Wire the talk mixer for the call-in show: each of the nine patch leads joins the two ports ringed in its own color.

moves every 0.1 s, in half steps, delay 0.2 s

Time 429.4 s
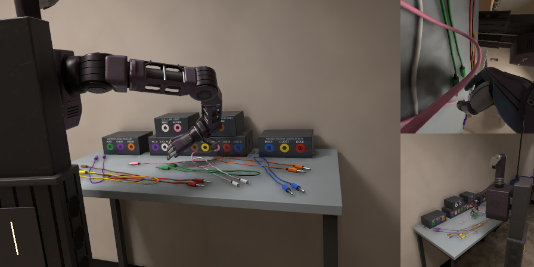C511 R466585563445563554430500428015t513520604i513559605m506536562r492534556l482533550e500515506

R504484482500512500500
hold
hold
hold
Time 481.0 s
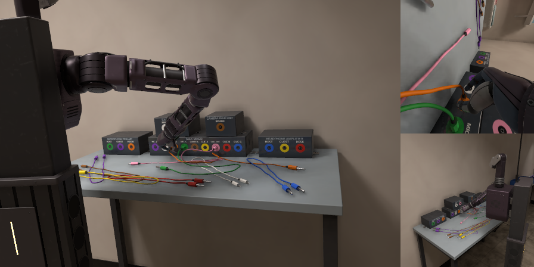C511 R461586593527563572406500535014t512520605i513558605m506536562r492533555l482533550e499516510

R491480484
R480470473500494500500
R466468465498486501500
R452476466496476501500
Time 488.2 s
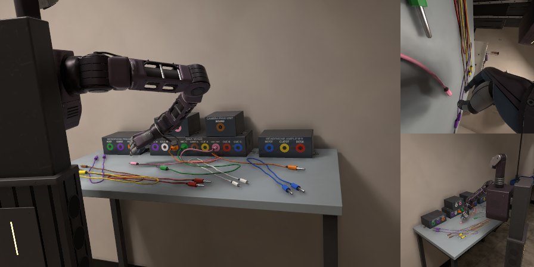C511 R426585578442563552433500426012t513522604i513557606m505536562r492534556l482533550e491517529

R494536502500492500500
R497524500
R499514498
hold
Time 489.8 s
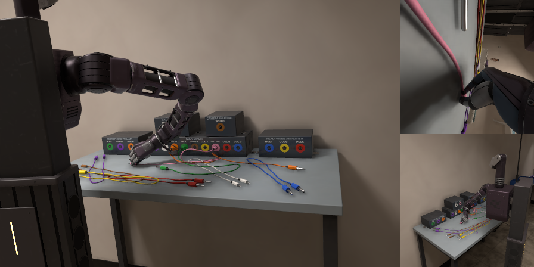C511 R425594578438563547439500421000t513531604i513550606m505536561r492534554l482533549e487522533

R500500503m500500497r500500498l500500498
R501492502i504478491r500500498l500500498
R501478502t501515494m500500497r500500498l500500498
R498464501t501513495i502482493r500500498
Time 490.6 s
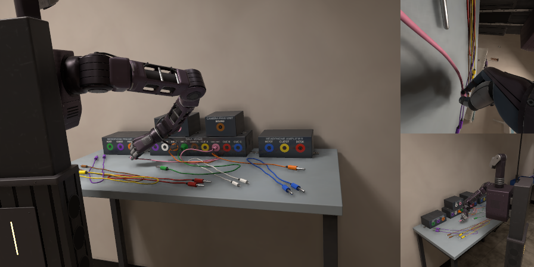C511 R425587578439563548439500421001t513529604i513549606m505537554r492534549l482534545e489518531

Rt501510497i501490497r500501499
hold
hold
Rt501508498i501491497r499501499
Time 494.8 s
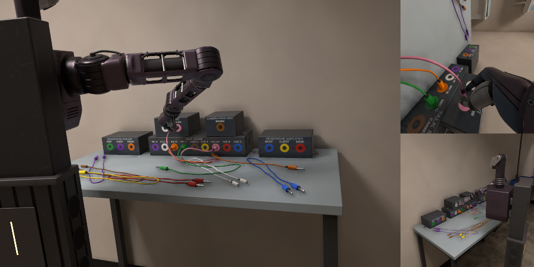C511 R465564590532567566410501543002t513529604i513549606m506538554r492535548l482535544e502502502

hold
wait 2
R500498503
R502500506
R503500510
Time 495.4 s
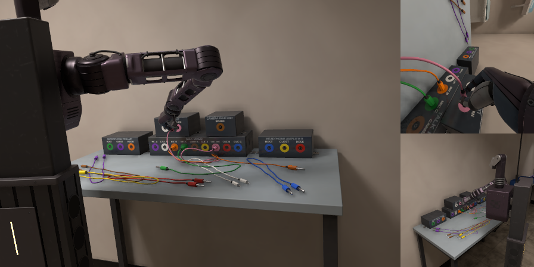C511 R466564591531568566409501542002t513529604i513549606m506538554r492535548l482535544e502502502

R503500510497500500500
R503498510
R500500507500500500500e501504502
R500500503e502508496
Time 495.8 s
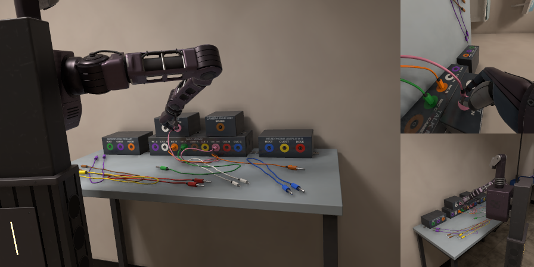C511 R466564592531569565409501542002t513529604i513549606m506538554r492535548l482535544e502501504

Re500504497
hold
R498500501
hold
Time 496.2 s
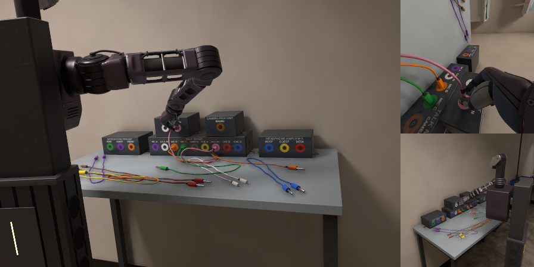C511 R467564593531569566409501542002t513529604i513549606m506538554r492535548l482535544e502502503

hold
R500500503
R500498507
R502498509t501510497i502490496m500500499r500501499e499502506
R503500510t501512496i502488496l500500499e501504502
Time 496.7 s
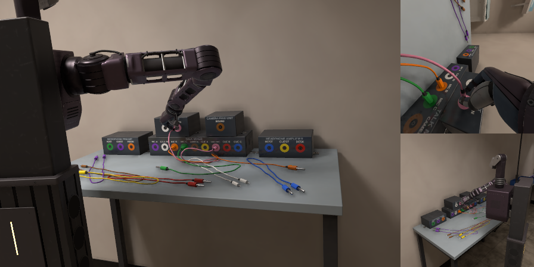C511 R467564593531569566409501542002t513529604i513549606m506538554r492535548l482535544e502502504

Rt500515495i502485495e500504503
R500500507t500520492i503481492
Rt501521491i504478490
Rt501520492
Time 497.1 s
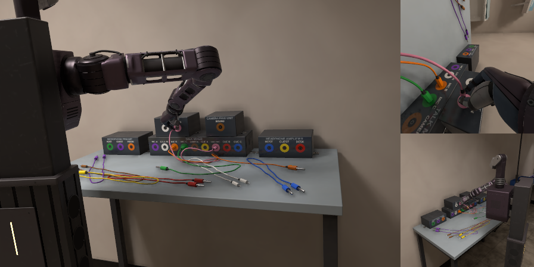C511 R467564594531569566409501542001t513529604i513549606m506538553r492536547l481535543e502502504

Rt501519493i503480491
Rt501518493i502481492
Rt501516494i502483493
Rt501515495i502484494
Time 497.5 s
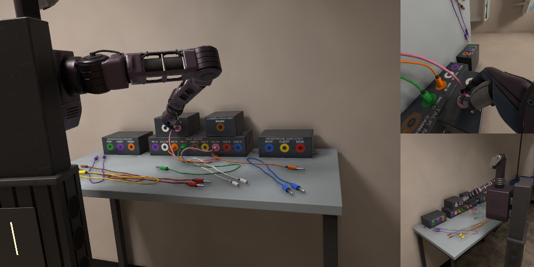C511 R467564594531569566409501542001t513529604i514548606m506538553r492536547l481535543e502502504

Rt501514495i501485494
Rt501513496i503486495
R501500504t500512496i501487495
R502500509
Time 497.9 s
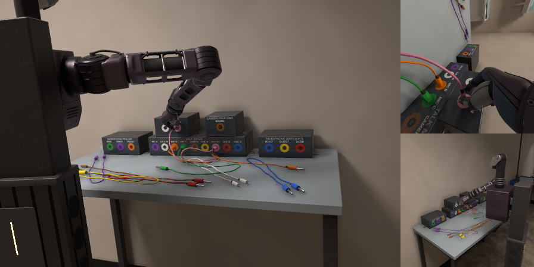C511 R467564594531569566409501542001t514529604i515548606m506538553r492536547l481535543e502502504

R504502515500498500500t500511496i500488495
R507502520e496496515
R508500521500498500500t500515495i502486495e498502511
Rt500521492i503482493e498500507
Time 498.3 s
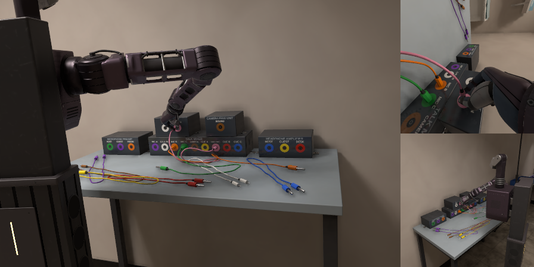C511 R467564595530569566409501541001t515529604i513548606m506538553r492536547l481535543e501502506

Rt500525489i504477489
Rt500523490
Rt499520491i501477489
Rt499519492i502479490
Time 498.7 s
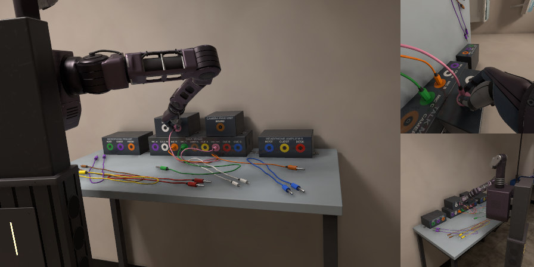C511 R468564596529569566409500540000t515530604i515549606m506538553r492536547l481535543e501502506

Rt499517493i502480491
Rt499516494i503482492
Rt498515494i502482493
Rt498511496i501487495
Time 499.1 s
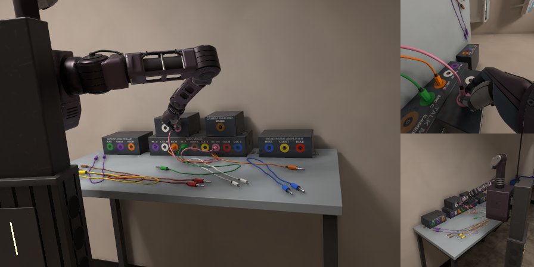C511 R468564596529569566408500540000t515530604i515549606m506538553r492536547l481535543e501502507

R502500506t499504499i500495499
Rt500499500i499501500
R500500503t500497500i500503500
R496500498t500495500i500504499
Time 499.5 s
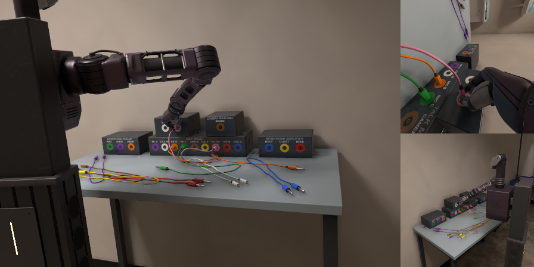C511 R468564597529569566409500540002t515530604i515550606m506538553r492536547l481535543e501502506

R494500492500498500500t498493500i499506499m500499504r500498502l501499503
R493500488502496499500t498496500i498504499m500499506r500497503l500499503
R491500484504496499500i498502500m500499506r500499505l501498505
R491502482506496498500i499499500m500500505r500500504l500499503
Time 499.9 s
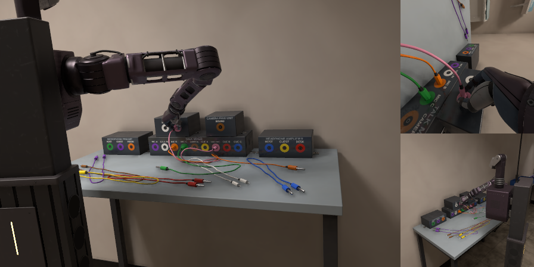C511 R468564596529569566408501540010t514524604i514555606m506537555r492535548l482534544e502502505

R492504479508496497500m500500502r500500503l500500502
R492504479508496497500m500500502l500500501
R491502482508496497500r500500502l501500501
R493500488506496498500l501500502
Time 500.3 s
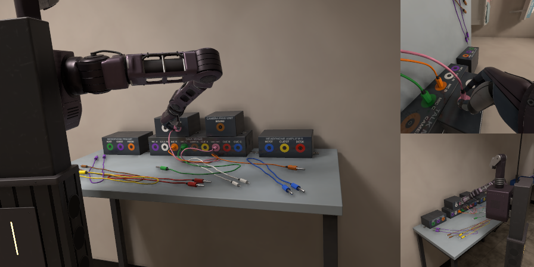C511 R467565592528566570407500537010t513523604i513555606m506536561r492534553l482533548e502505501

R495500494r500500502
Rl500500501
Rm499500501
hold
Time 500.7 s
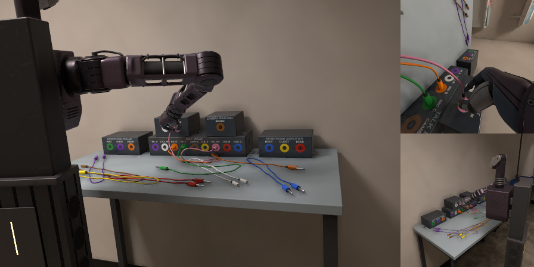C511 R466565590527563573406500535010t513523604i513555605m506536562r492534555l482533550e503506498

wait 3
R497500500
hold
hold
R497500500
R496500498
hold
hold
R497498500
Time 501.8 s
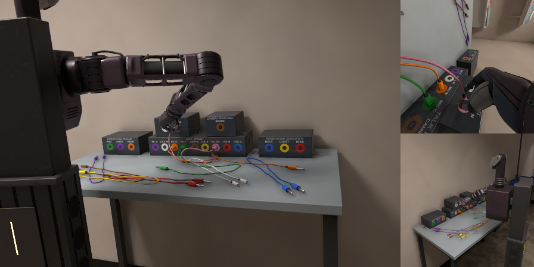C511 R465565590527563573406500535010t513523604i513555605m505536562r492534555l482533550e503507498

Rt499504501i500494500
hold
R497500500t500504500i501494500
Rt500506500i501496500
Rt500505499i501496499
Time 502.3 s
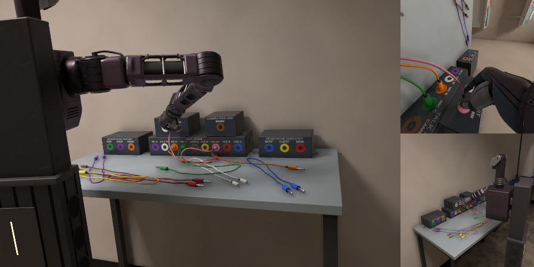C511 R465565590527563573406500535004t513526605i513550606m505536562r492534555l482533550e503507498

Rt501510497i502490496m500500498r500500498l500500499
R500498503t500502500i500499500m500501500r500500501l501500500
R499498506t500501500i500499500r500500501
R502498509t500508497i500493497m501500500r500500499
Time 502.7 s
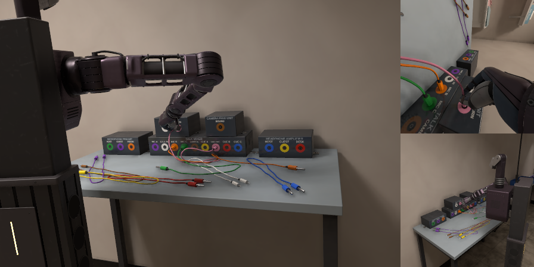C511 R465565590527563573406500535000t513531604i514547605m505536561r492534554l482533549e503507499

R503498510t501515495i502485494m501500497l500500498
Rt500513495i502487495r500500497
R502498509t500514495i502486495m500500497l500500498
Rt500513495i502487495m500500497r500500498l500500498
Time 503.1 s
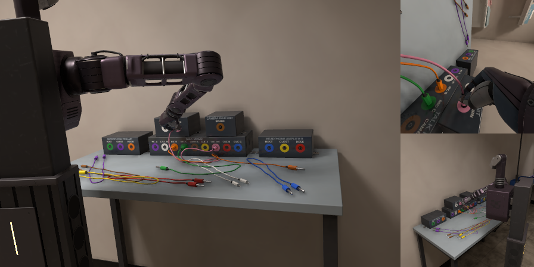C511 R465565591527563573406500535000t514532604i514546605m506537560r492534553l482533548e503506499

Rt500511496i502489495r500500498
Rt499509497i502491496m500500497r500500498l501500498
Rt499507497i501493497r500500498
Rt499509497i502491497m500500498r500500498l500500498
Rt499513495i502487495m500500498r500500498
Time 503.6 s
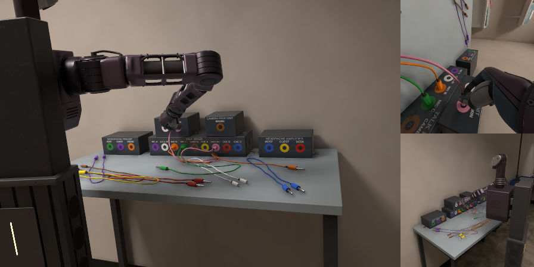C511 R465564591527563573406500535000t515531604i514546605m506537556r492533550l483533545e503506499

R504500509t500517493i503484493m500500498r500501498
R508500514m500501498l500501499
R511500522t500516494i503485493
R513500528t499515494r499501499l500501499
R509504526t499510496i502491496l500501499
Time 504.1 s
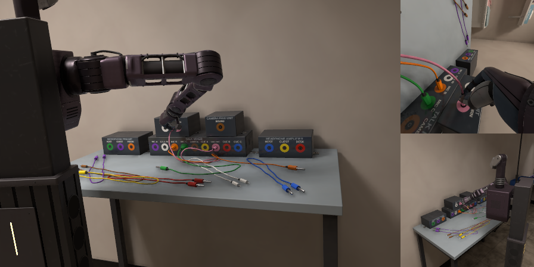C511 R466564591527563573406500535000t515532604i514545605m506538553r492534548l482534544e502506500

Rt498507498i501494498m500500501r500501500l500501500
R508504517t498504498i500498499m500500502r500500501l500500501
R506504511t497497500i499505501m500499506r500499503l501498504
R502504506t496493500i498510501m500499507r500499506l501497504
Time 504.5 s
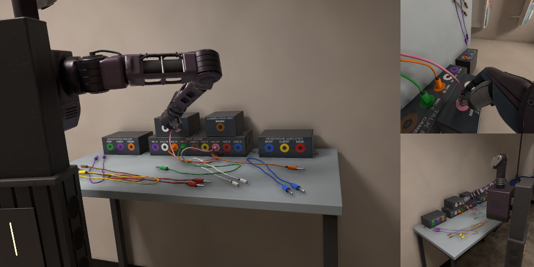C511 R466564592527563573406500535000t516530604i515545604m506538553r492535548l482535543e502505501

R500504500t496492501i498511501m500499504l500499505
R496502495t497493501i498509501m499500504l500500503
R492500489t499497500i499503500m499500502r500500502l500500502
R493498490t500499500r500500502
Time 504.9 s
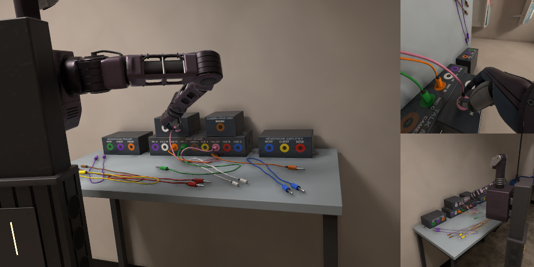C511 R467565593527563573406500535009t513524604i513555605m506537560r492534553l482533548e503506500

Ri500499500m500500501
R497500500
hold
hold
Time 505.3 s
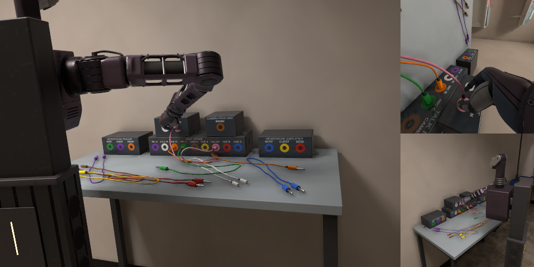C511 R466565591527563573406500535012t512522605i512557606m505537562r492534555l482532550e503506499

hold
R495492494t500498500i500502500
R489484486
R476476481500498500500
R458478484500494500500
R436494501500486500500
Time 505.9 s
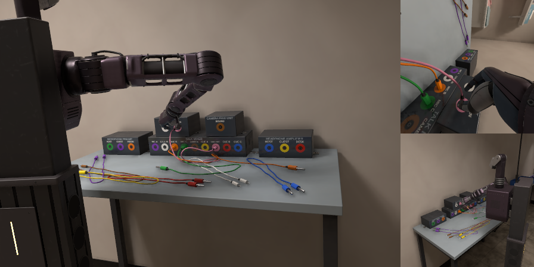C511 R465563590527563573406500535015t512520605i513558606m505537562r492534555l482532550e503506497

R414512519500482500500
R401524532500478500500
R396528535500478500500
R396528535500478500500
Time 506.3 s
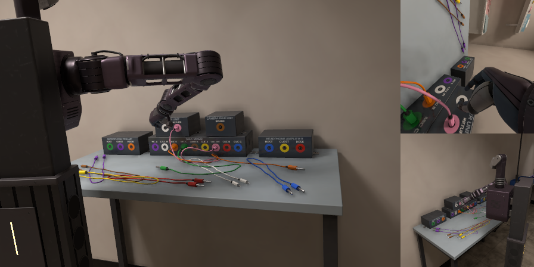C511 R450562591520563575403500526015t512520605i513559606m505537562r492534555l482532550e501507507

R395528534500476500500
R394528535500476500500
R395530537500476500500
R396528535500478500500
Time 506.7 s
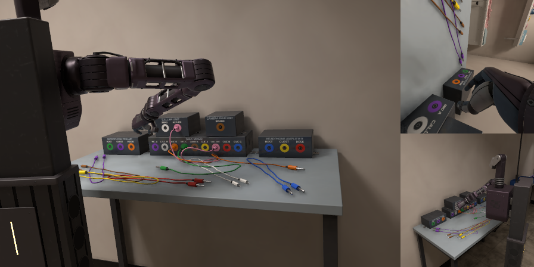C511 R429568598508563577400500510015t512520605i513559606m505537562r492534555l482532550e493513526

R396528535500478500500
R395528534500478500500
R397528533501476502500
R401526532501478502500
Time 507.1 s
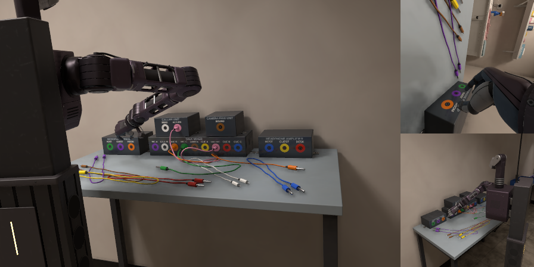C511 R407575606495563577400500494015t512520605i513559606m505537562r492534555l482532550e480517543

R410524530502480499500
R430518523502484499500
R454512515500490500500
R478504507
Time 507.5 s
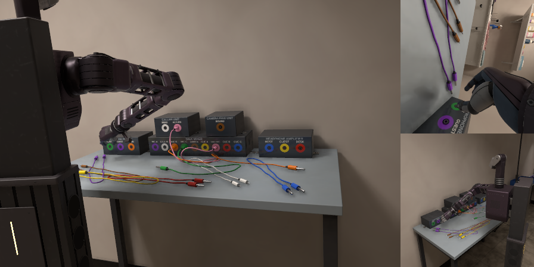C511 R388580613483563576402500478015t512520605i513559606m505537562r492534555l482532550e464519554

R493500500500498500500
hold
hold
hold
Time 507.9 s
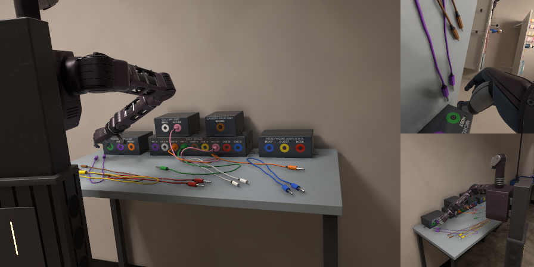C511 R383581614481563575403500475015t512520605i513559606m505537562r492534555l482532550e462519556

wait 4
R497508500
R495520504
R494536509
R495544514
R496544508
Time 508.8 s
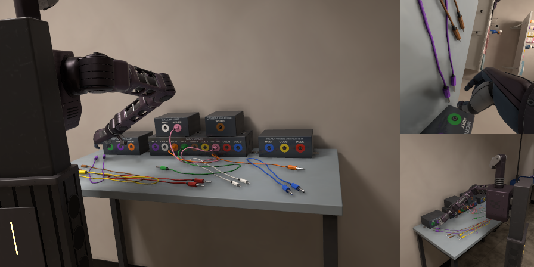C511 R383585615481563575403500475015t512520605i513559606m505537562r492534555l482532550e460522556

R498534504
R497522500
R497512500
R497506500
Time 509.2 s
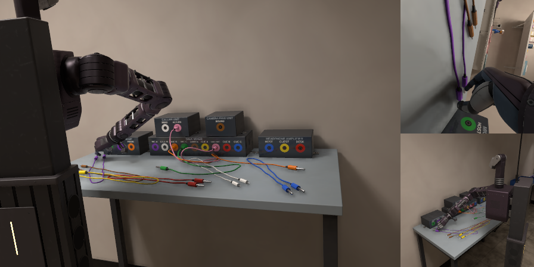C511 R383592617480563575403500475015t512520605i513559606m505537562r492534555l482532550e457528556

hold
hold
Rt500506500i500494500
hold
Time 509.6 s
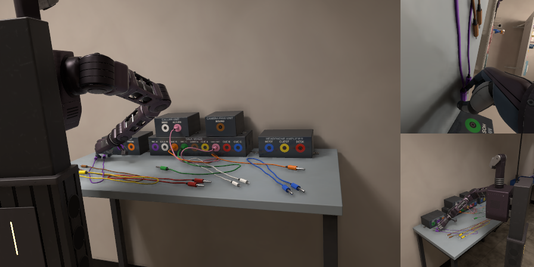C511 R383594617481563575403500475015t512520605i513559606m505537562r492534555l482532550e457529556

Rt500506500i500494500
Rt501505500i501494500
Rt501505500
Rt501504499i501494498
